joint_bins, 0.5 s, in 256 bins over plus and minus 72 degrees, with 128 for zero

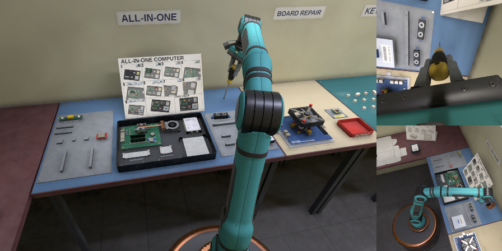R joints 11 10 78 10 92 49, 754 -102 225, 2 17 -99, 87 49 10, 31. Camera -293 213 786, 75 -8 -65, -7 -100 3

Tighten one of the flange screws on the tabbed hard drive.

119 119 139 123 126 32 50
